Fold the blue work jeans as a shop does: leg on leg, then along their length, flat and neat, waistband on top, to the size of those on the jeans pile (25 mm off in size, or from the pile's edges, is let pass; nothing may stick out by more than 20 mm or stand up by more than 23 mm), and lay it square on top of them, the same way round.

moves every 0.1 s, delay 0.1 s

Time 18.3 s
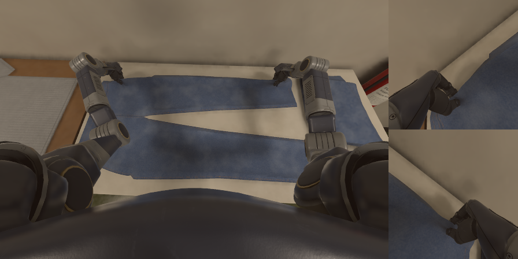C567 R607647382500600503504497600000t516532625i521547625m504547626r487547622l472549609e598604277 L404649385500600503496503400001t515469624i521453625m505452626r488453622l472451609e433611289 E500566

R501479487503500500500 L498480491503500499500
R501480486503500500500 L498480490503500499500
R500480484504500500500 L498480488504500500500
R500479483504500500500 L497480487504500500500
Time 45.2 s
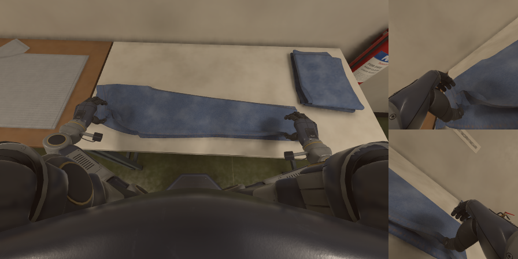C567 R602643315503587550503450587058t515510624i521583626m504583625r488584622l472586609e533625242 L398642332502587549496549413057t515489624i521417625m504417626r487417621l473415609e453628241 E500566

R501499493499498500500 L500496498499500501500t500496500i500502500m500501500l500502500
R501498491499498501500 L499495497498501501500t501488499i500507500m500504500
R500498489498497501500 L499494497497501500500t499504500i500500501m500501500
R500498487497496500500 L498493497496501500500m500501500
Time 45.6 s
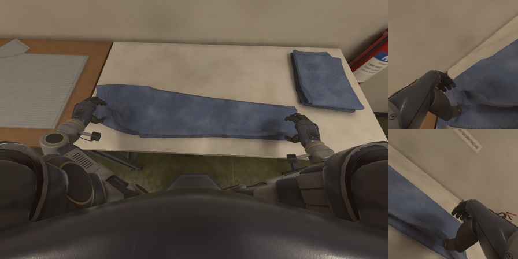C567 R602642312501587548501452587062t515508624i521586626m504585625r488586622l472588609e534625242 L398640331502588547495547412044t516480624i521422625m504420625r487419621l473417609e453628241 E500566

R501497486497496500500 L498493497495501500500i500497500
R500496487497496500500 L497493497495501500500
R500495490497496500500 L497493497495501500500
R501495494496494500500 L496493498495501501500
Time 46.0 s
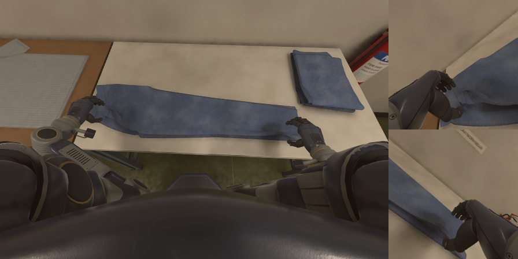C567 R602641307498590544496456590062t515508624i521586626m504585625r488586622l472588609e536626242 L397638330503591541494541409051t515486624i521420625m504420625r487419621l473417609e450628245 E500566

R502494498495490500500 L496494499495501501500
R503492500495487498500 L496495500495502500500
R505490501494485497500 L496495501495502500500
R506488502494484498500 L495495501494501501500
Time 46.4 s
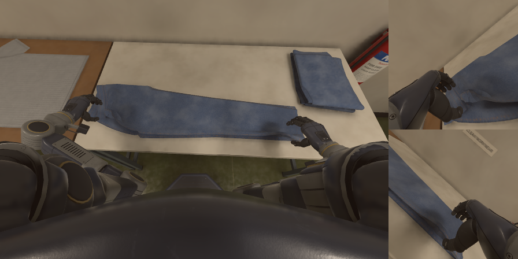C567 R603638306494593537480463591062t515508624i521586626m504585625r488586622l472588609e546628243 L395636330503594533492533406052t515486624i521419625m504420625r487419621l473417609e447628251 E500566

R507487502494485498500 L494495502494501501500
R508486503494485497500 L494495502495502501500
R509486504494484497500 L493496502495502501500
R510487504494484498500e543491505 L493496502494502500500
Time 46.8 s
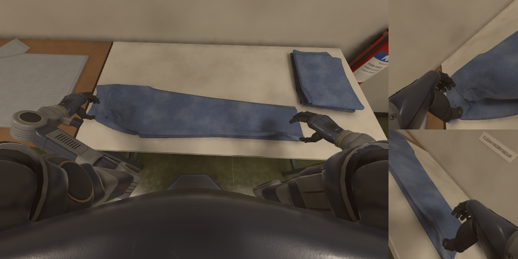C567 R606633307490596525457473586062t515508624i521586626m504585625r488586622l472588609e563627245 L393634331502597525489525404052t515486624i521419625m504420625r487419621l473417609e443627258 E500566

R509488504494485498500e540489504 L493497503494501500500
R509490504494485497500e537488504 L494497503495501501500
R508493505495484497500e535486503 L495498503495502501500
R509496505495484497500e532485503 L495499502495501501500
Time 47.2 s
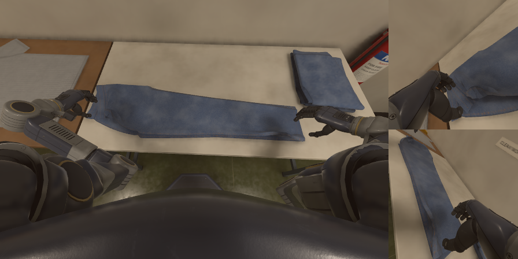C567 R610628309489599512434484574062t515508624i521586626m504585625r488586622l472588609e585621247 L389633332502599515486515402052t515486624i521419625m504420625r487419621l473417609e437624265 E500566

R508499506497484497500e528485503 L495499502496501501500
R507501507499484497500e526485502 L495499503497501500500
R507502507499484497500e524484503 L495500503497501500500
R507503509499483497500e523483506 L495500503497501501500
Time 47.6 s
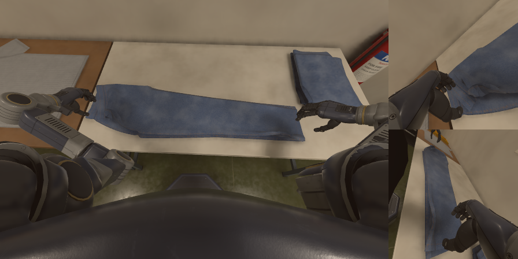C567 R614628312491599507419489558062t515508624i521586626m504585625r488586622l472588609e594616248 L387633333502599510485510402052t515486624i521419625m504420625r487419621l473417609e435623268 E500566

R507504511499483497500e523481507 L495501503497501501500
R507505512499484497500e523479508 L496501503497500501500
R507506513499484497500e522478510 L496502503497500501500
R507507513499483497500e521477513 L496502504497501500500
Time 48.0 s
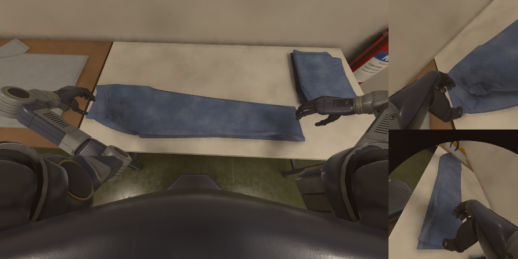C567 R617631317494600502407494535062t515508624i521586626m504585625r488586622l472588609e605608251 L386633335500600505484505401052t515486624i521419625m504420625r487419621l473417609e433621270 E500566

R507508513500484497500e518477514 L496502504498501500500
R506509512500486498500e514478514 L497502503498501501500
R505508510499489498500e510482514 L498502502498500501500
R504506508500492498500e508486513 L498502502499500500500
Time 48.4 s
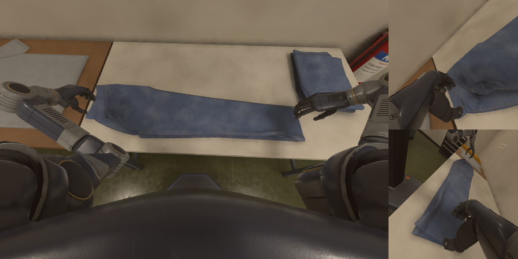C567 R620635322498600500401498513062t515508624i521586626m504585625r488586622l472588609e613598257 L384635337500600501482501402052t515486624i521419625m504420625r487419621l473417609e431620273 E500566

R502504505500494499500e505490509 L498501501499500500500
R501502503500496499500e504492506 L499500500
hold
hold
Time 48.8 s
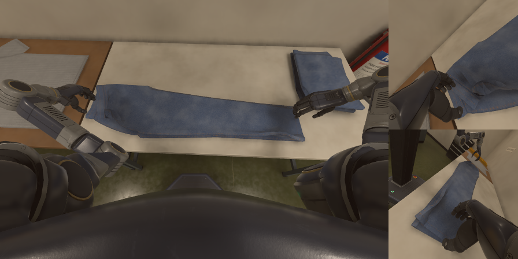C567 R621636325499600499400500504062t515508624i521586626m504585625r488586622l472588609e615592261 L384635337499600500483500402052t515486624i521419625m504420625r487419621l473417609e430620273 E500566

hold
Lt500495500i500505500m500505500r500505500l500505500
L500500500500499500500
L500500501500497500500t500495500i500505500m500505500r500505500l500505500
L500501501500495500500t500496500i500505500m500505500r500505500l500505500
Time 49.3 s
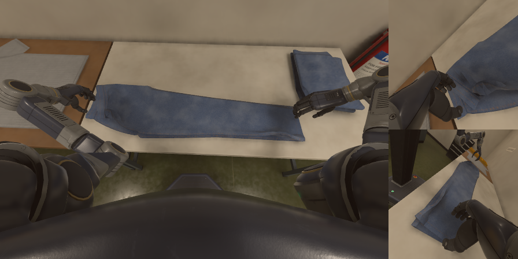C567 R621636325500600500400500505062t515508624i521586626m504585625r488586622l472588609e615592261 L384635337499600500483500401045t515483624i521423625m504423625r487423621l473421609e430620273 E500566

L501501501500494500500t500497500i500505500m500504500r500505500
L501502501500493500500t500497500l500503500
L501503501501492500500t501500500i500501500m500501500
L501504502501491500500t501494499i500504499m500502499
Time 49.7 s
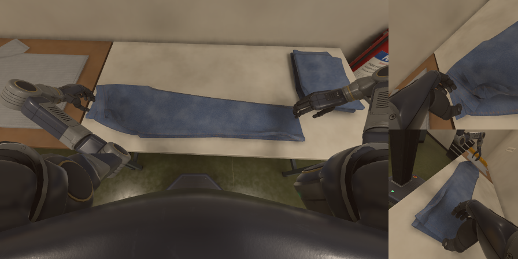C567 R621636325500600500400500505062t515508624i521586626m504585625r488586622l472588609e615592261 L384636338499600499492499400036t515480624i521428625m504428625r487428621l472426609e432620273 E500566

L502505501500492500500t500498500i500501500m500501500
L502505501500492500500t500495500i500503500m500501500
L501507501500492500500t499502501i500499501m500499501
L501508500500492499500t500501500i500499500
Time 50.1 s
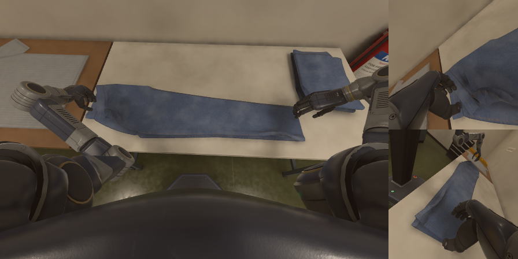C567 R621636325500600500400500505062t515508624i521586626m504585625r488586622l472588609e615592261 L385638339500600500505500400031t515476624i521430625m504430625r487429621l472426609e435622270 E500566

L501508500501492499500t500502500i500498500
L501509499500491500500
L502510499500492500500
L502511499500494500500
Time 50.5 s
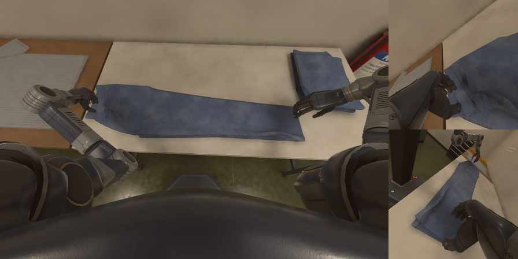C567 R621636325500600500400500505062t515508624i521586626m504585625r488586622l472588609e615592261 L386642340500600500518500402033t515477624i521429625m504429626r487429621l472426609e438624267 E500566

L501513499
L501514500
L500511499
L500507499
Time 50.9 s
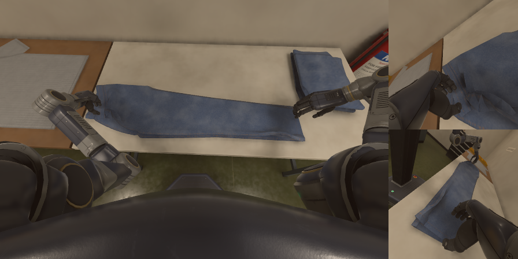C567 R621636325500600500400500505062t515508624i521586626m504585625r488586622l472588609e615592261 L387648340500600500523499403033t515477624i521429625m504429626r487429621l472426609e441625264 E500566

hold
L500501499
hold
hold
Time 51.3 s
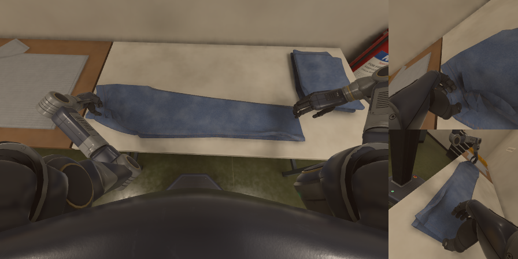C567 R621636325500600500400500505062t515508624i521586626m504585625r488586622l472588609e615592261 L387649340500600500523500403033t515477624i521429625m504429626r487429621l472426609e441625264 E500566

hold
L499501499
L499502499
L500503499
L500503499
L500503499
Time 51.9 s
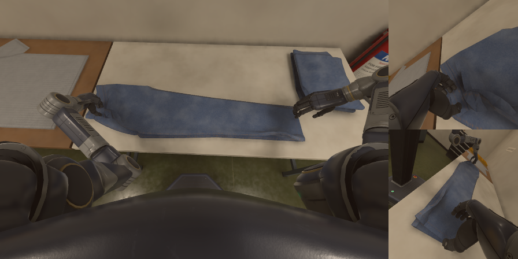C567 R621636325500600500400500505062t515508624i521586626m504585625r488586622l472588609e615592261 L387651340500600500523500403033t515477624i521429625m504429626r487429621l472426609e441625263 E500566

L499503499501499500500
L499503499
L499503499
L499503500
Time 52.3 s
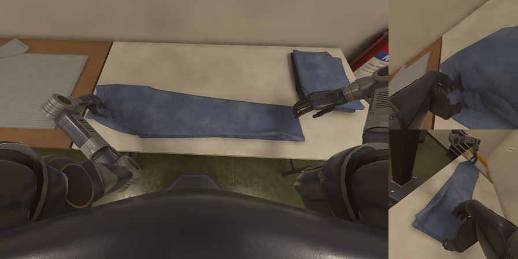C567 R621636325499600500400500505062t515508624i521586626m504585625r488586622l472588609e615592261 L387652340500600500524500403033t515477624i521429625m504429626r487429621l472426609e441625262 E500566

L500503499
L500503499
L499503499
L499504499
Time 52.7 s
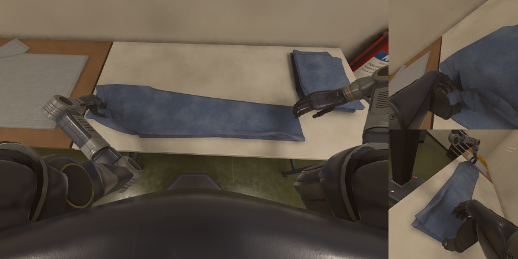C567 R621636325499600500400500505062t515508624i521586626m504585625r488586622l472588609e615592261 L387653340500600501524501403033t515478624i521429625m504429625r487429621l472426609e442626262 E500566

L499504499
L499500499500500500500t500499501
hold
Lm499500500
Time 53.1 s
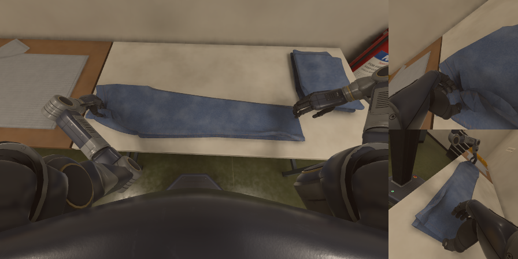C567 R621637325499600500400499505062t515508624i521586626m504585625r488586622l472588609e615592261 L387653340500600501524501403033t515478625i521429625m504429625r487429621l472426609e442626262 E500566

hold
Li500499500
hold
Lt500499499
L498501499499501500500m500499500
L497501499
L496501499500502500500m501499500
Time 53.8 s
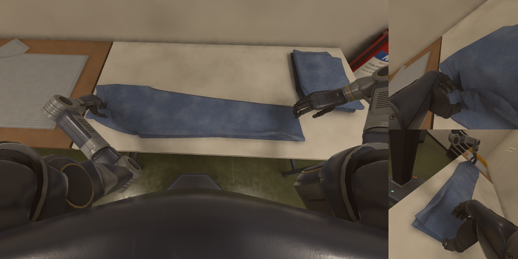C567 R621636325499600500400499505062t515508624i521586626m504585625r488586622l472588609e615592261 L387653340500600500523500403033t515477624i521429625m503429625r487429621l472426609e441625263 E500566

L495501499500502500500
L494501499500502500500t499500500
L495501499500502500500
L495501499500502500500
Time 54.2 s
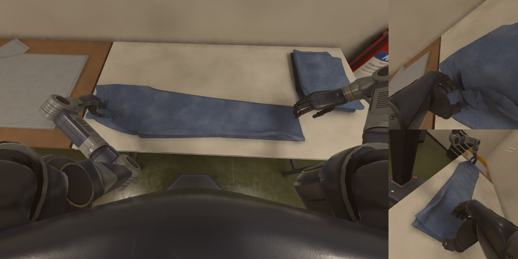C567 R621636325499600500400499505062t515508624i521586626m504585625r488586622l472588609e615592261 L385653340500600500520500402033t515477624i521429625m504429625r487429621l472426609e440625264 E500566

L495501499500503500500
L495502499
L495501499500502500500
L494501499499502500500t499501500
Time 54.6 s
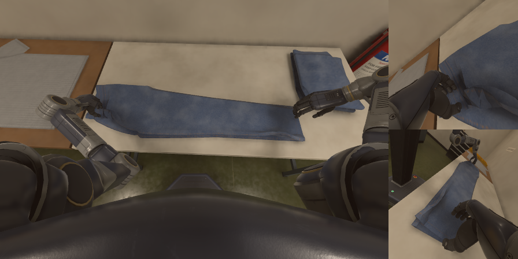C567 R621636325499600500400499505062t515508624i521586626m504585625r488586622l472588609e615592261 L384653340500600500517500401033t515477624i521429625m504429625r487429621l472426609e439625265 E500566

L494502499499502500500m499500500
L494501499500502500500
L494501499500502500500
L495502499500503500500i500499501
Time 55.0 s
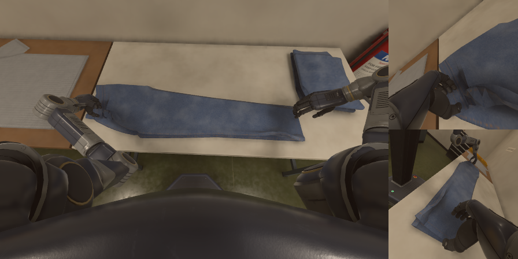C567 R621637325499600500400499505062t515508624i521586626m504585625r488586622l472588609e615592261 L382653340500600500514500401033t515477624i521429625m504429625r487429621l472426609e438624266 E500566

L495501499
L496501498500501500500m500499501
hold
L498502499i499499500
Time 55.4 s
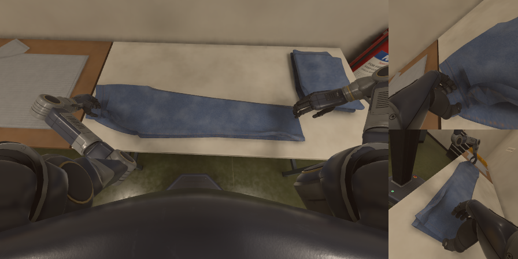C567 R621636325499600500400499505062t515508624i521586626m504585625r488586622l472588609e615592261 L381653340500600500511500401033t515477624i521429626m504429625r487429621l472426609e436623267 E500566

hold
Lt498500501
L497501499499501500500
L495501499499502500500
L494501499500502500500i500499500
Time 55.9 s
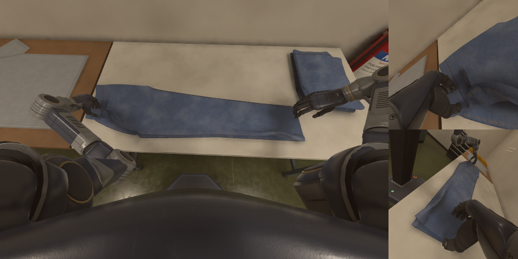C567 R621636325499600500400499505062t515508624i521586626m504585625r488586622l472588609e615592261 L380653340500600499509499400033t515477625i521429626m504429626r487429621l472426609e436623268 E500566

L495501499500502500500m501499500
L495501500500502500500
L495501500500502500500t499501499
L495501499500502500500
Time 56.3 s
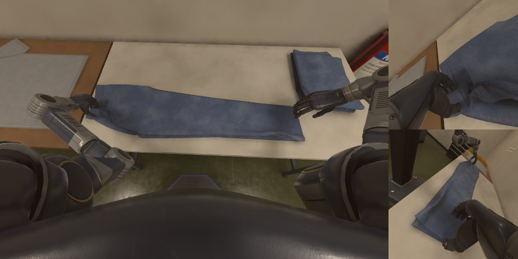C567 R621636325499600500400499505062t515508624i521586626m504585625r488586622l472588609e615592261 L379653340500600499506499400033t514477625i521429626m505429625r487429621l472426609e435622269 E500566

L494501499500502500500t500501499i500499499
L494501500500503500500m499499500
L495501500
L495500499500502501500t500501500i501498500l500501500
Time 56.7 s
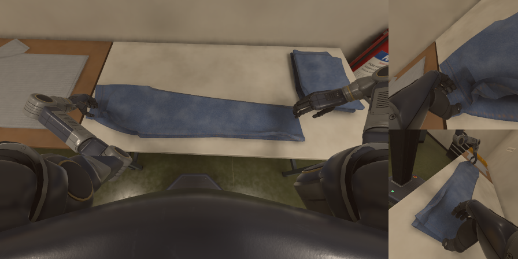C567 R621636325499600500400499505062t515508624i521586626m504585625r488586622l472588609e615592261 L377653341500600499502499400034t515478624i521429625m504429625r487429621l472426609e433622270 E500566

L495501499500502501500t501495499i500501500m500501500r500504500l500505500
L495501500501502500500t501490499i500504500m500503500
L495501500501502500500t501484497i499507499m500504499r500504500
L495501500500503500500l500502500
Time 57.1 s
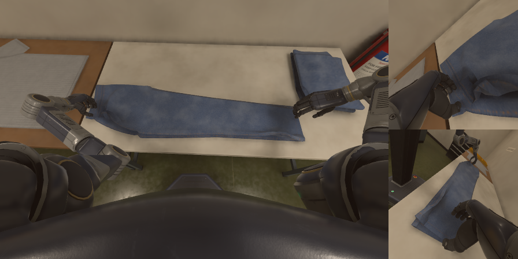C567 R621636325499600500400499505062t515508624i521586626m504585625r488586622l472588609e615592261 L375653341500600500499500400024t516470623i521431625m504431625r487432621l472431609e431621271 E500566

L496501500t500494499i500504500m500503500r500503500l500503500
L496501499500502500500t500502501i500501501r500503500l500503500
L495501499500502500500t499505502r500503500l500503500
L495501499500502500500m500501500r500503500l500503500
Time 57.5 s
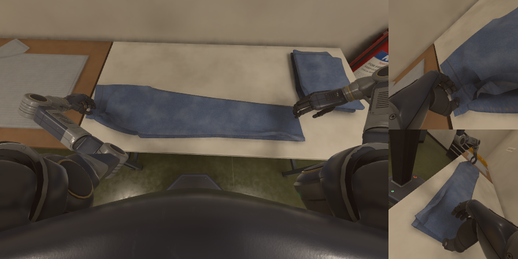C567 R621636325499600500400499505062t515508624i521586626m504585625r488586622l472588609e615592261 L373653341500600500495500400017t516466623i521435625m504434625r487436621l472434609e429620273 E500566

L495502499500502500500m500501500r500503500l500503500
L495502500500502500500t500502500
L495501500500502500500r500502500
L496501499500502500500t500502500l500501500
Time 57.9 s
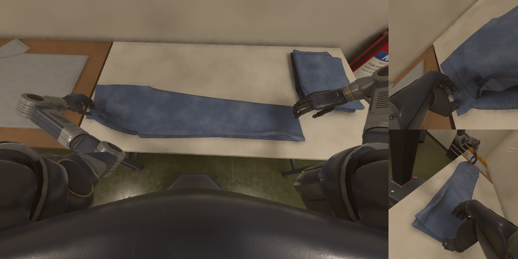C567 R621636325499600500400499505062t515508624i521586626m504585625r488586622l472588609e615592261 L372653341500600500492500400019t516469623i521435625m504435625r487438621l472437609e428619273 E500566

hold
hold
hold
R498499499 L499500499t500502501i500499501m500500501
R496499498 L499498499t499508502i500492502m500493502r500492502l499493501
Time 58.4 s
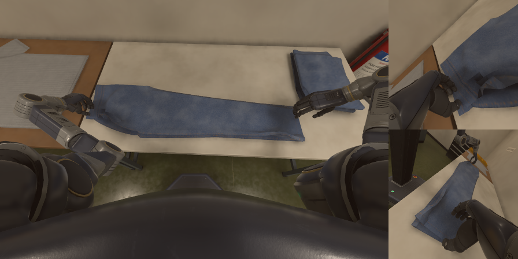C567 R621636325499600500400500505062t515508624i521586626m504585625r488586622l472588609e615592261 L371653341500600500491500400020t516470623i521435625m504435625r487439621l472437609e427618274 E500566

R494499497 L499494499t499525503i500476503m500476503r500474504l497479501
R493499496e501500494 L500490499500501500500t500538500i500466501m500467502r500463501l499465496
R491500496e502500492 L501487500500502500500i500467497m500467499r501468499l501471495
R489500495e501501491 L501484500500502500500t501521496i500480496r501481498l500480493
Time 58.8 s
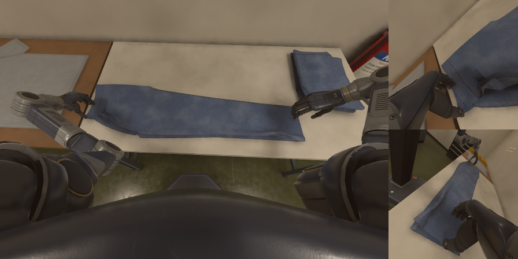C567 R619636324500600500400500505062t515508624i521586626m504585625r488586622l472588609e615593259 L372650341500600500490500401076t515499626i521408627m504409628r487410625l470410609e427618274 E500566

R487500494e501501489 L501483499500502500500r500488498l502490495
R486500493e502500488 L501484499500502500500t500504499m500497499
R486500492501500499500e500503489 L502487499499503500500
R486500492e498505490 L504488499497504500500
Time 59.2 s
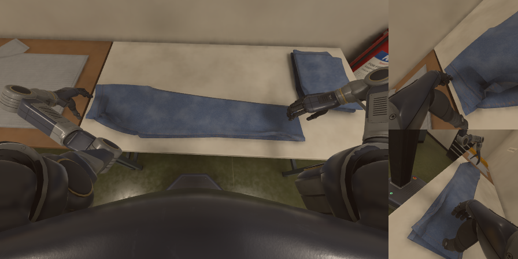C567 R613636322500600500400500505062t515508624i521586626m504585625r488586622l472588609e616593254 L372643341500600500486499401096t515512623i521394624m504394626r488394622l472396602e425617276 E500566

R486500492500500498500e500502490 L507489498497505500500
R486500492500500497500e502498489 L511490497497505501500
R486499491500500496500e501500489 L514490496497505501500
R486500490500500496500 L516490495497506500500i500501500
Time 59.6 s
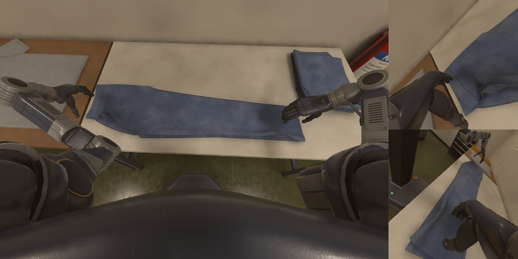C567 R607637318504600500400504505062t515508624i521586626m504585625r488586622l472588609e616595248 L376639340498600495479495402096t515512623i521394624m504394626r487394622l472396602e425616277 E500566

R486500489500500496500 L517491494497506500500
R486500489499500496500 L518492494497505501500
R486500490499500497500 L519494495496505501500i500499500
R487500491500500497500 L519495495496505500500
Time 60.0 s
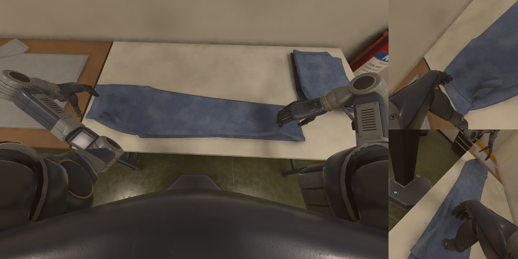C567 R601637314511599500401511504062t515508624i521586626m504585625r488586622l472588609e615597244 L384635338496599490471490405096t515512623i521395624m504394626r487394622l472396602e426617277 E500566

R487500492500500496500 L518496496497505500500
R487500493500500496500 L517497497497505501500
R487501495500500497500 L516500498497504501500
R488503496 L514503499
